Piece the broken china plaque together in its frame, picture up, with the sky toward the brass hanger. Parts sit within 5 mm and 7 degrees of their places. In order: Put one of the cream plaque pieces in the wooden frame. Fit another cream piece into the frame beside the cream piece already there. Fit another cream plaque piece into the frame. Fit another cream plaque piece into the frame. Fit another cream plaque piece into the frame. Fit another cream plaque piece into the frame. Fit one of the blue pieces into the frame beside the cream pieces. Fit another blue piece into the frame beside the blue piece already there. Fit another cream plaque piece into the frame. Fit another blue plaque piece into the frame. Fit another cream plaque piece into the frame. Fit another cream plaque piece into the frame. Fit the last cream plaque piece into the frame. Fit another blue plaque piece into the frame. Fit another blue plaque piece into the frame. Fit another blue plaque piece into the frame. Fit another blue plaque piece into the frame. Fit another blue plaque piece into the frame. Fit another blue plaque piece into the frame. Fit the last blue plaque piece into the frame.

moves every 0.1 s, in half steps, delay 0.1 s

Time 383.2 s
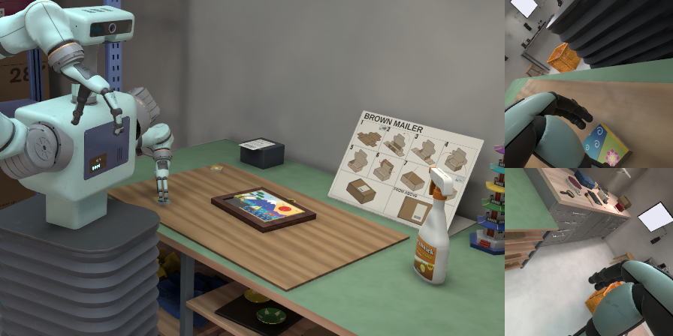C519 R436583556501600500590499456081t513490603i518589604m503590605e351570580 L436708792500600500473500596061t513497605i518424606m503424605e374658775

L502512500t500493500i500508500m500508500
L500506500t500499500i501500500m500502500
Lt500495500i500502500m500501500
Lt500491500i500505500m500502500
Lt500488499i499508499m501504499
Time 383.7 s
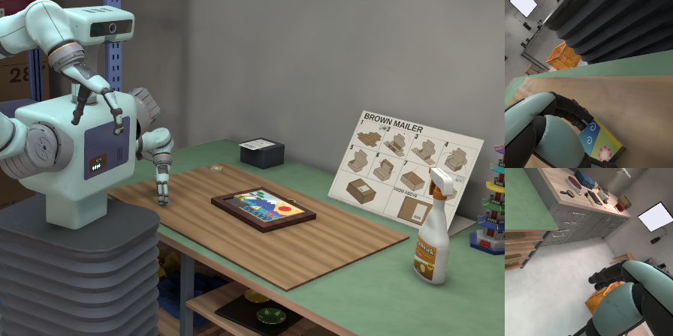C519 R437583556501600500590499456081t513490603i518589604m503590605e351570580 L436711792500600500473500596053t513493605i518428606m503428605e375660774

hold
Lt500490499i500507500m500505500
Li500507500m500505500
hold
L504496499
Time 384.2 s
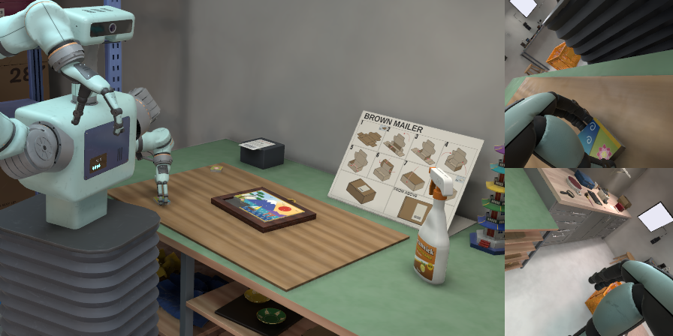C519 R437583556501600500590499456081t513490603i518589604m503590605e351570580 L436711792500600500473500596049t513491605i518430605m503429605e375660774

hold
L502498500
hold
hold
L502486498
L506472499
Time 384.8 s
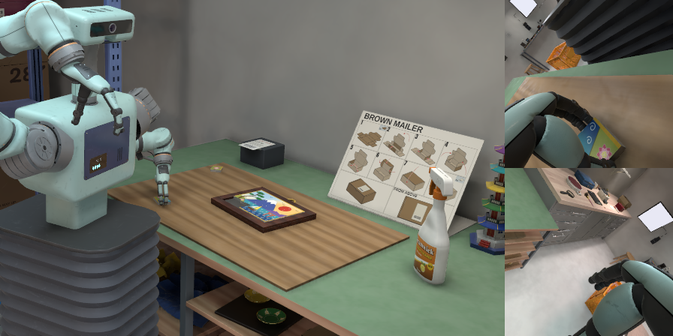C519 R437583556500600500590499456081t513490603i518589604m503590605e351570580 L436710792500600500473500596049t513491605i518430605m503430605e375659775

L519468498500498500500e503492513
L536470495500496500500
L557474492500494500500
L576476490500492500500
L588478488500492500500
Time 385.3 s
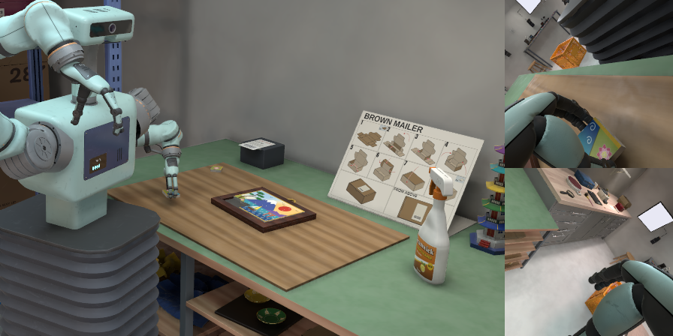C519 R436583556501600500590499456081t513490603i518589604m503590605e351570580 L446704790500600500470500595049t513491605i518430605m503430605e378658779

L595482487500492500500t501489499e563522538
L597486486500490500500
L597490486498490498500
L597492486497490497500
L595494485495490497500e577524521
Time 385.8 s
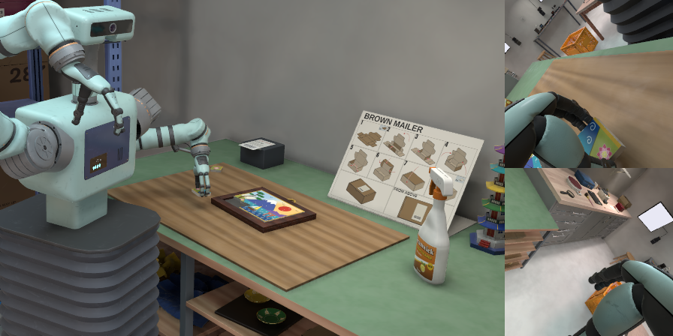C519 R437583556500600500590499456081t513490603i518589604m503590605e351570580 L475700786499600499461501592049t513491605i518430605m503430605e400663792

L594496489491490494500e578530508
L590500489486492491500e574532499
L580502490488492491500
L565506491491492494500
L544510493
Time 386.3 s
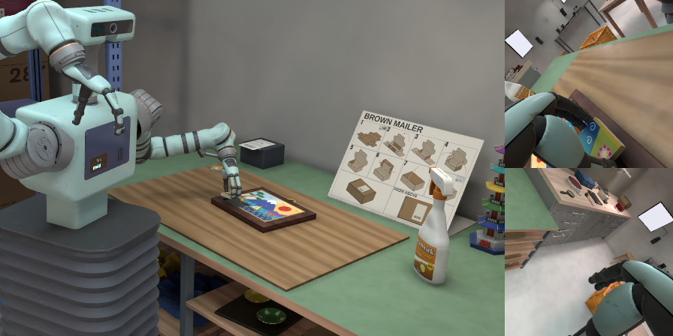C519 R437583556500600500590499456081t513490603i518589604m503590605e351570580 L498701783505599488454513588049t513491605i518430605m503430605e419670793

L526512495498498498500
L511506496
L502500498
hold
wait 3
L498496502
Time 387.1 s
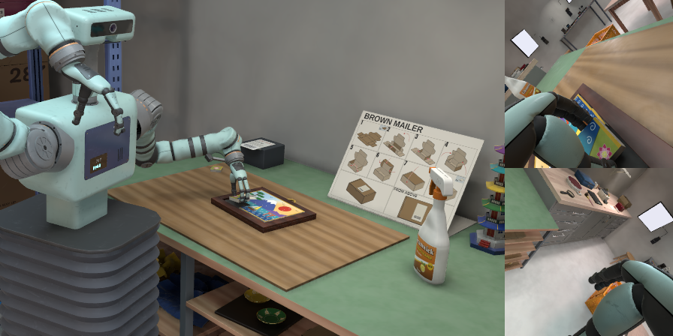C519 R437583556500600500590499456081t513490603i518589604m503590605e351570580 L502703782506599488453514587049t513491605i518430605m503430605e422672792

hold
hold
hold
L500506498500500498500
L500512498501500496500
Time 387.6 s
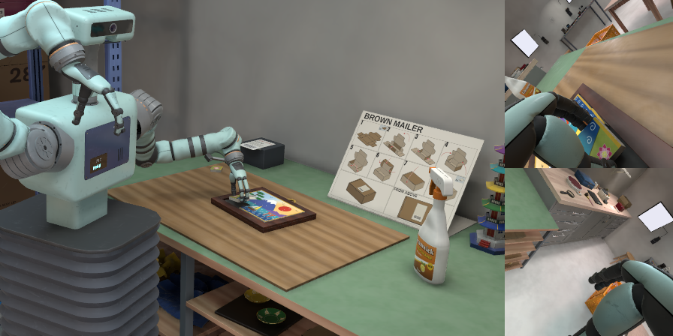C519 R437583556500600500590499456081t513490603i518589604m503590605e351570580 L502703782506599488453514587049t513491605i518430605m503430605e422672792

L500512500
L500510500
L500506500
L500502500
L502500498
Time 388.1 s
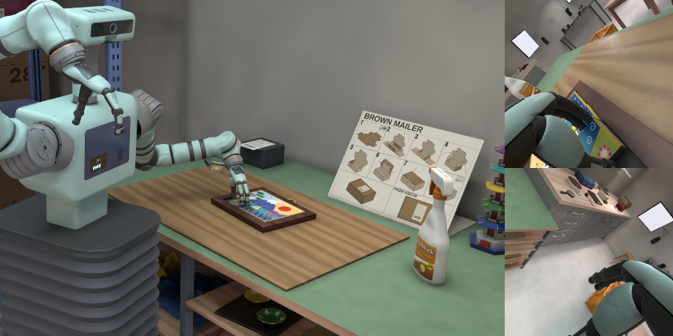C519 R437583556500600500590499456081t513490603i518589604m503590605e351570580 L502706782508599488454514587049t513491605i518430605m503430605e422674790

Lt501492499i500505499m500503499
Lt500497500i500502500m500501500
Lt500501500i500499500m500499500
Lt500501500i500498500m500498500
Lt500502500i500498500m500498500
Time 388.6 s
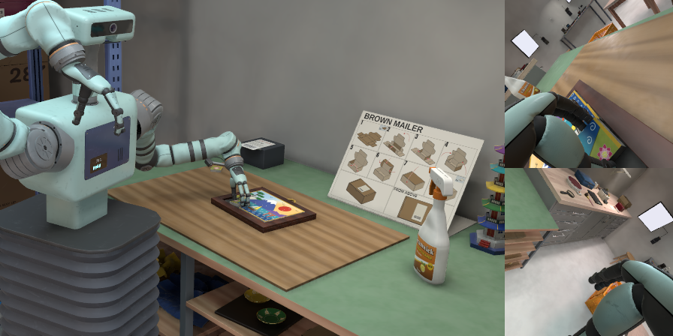C519 R437583556500600500590499456081t513490603i518589604m503590605e351570580 L502707782508599488454514587052t513492605i518429605m503428605e422674790

Lt500502500i500498500m500498500
Lt500502500
L501498496
L504496493t499501500
L503496495
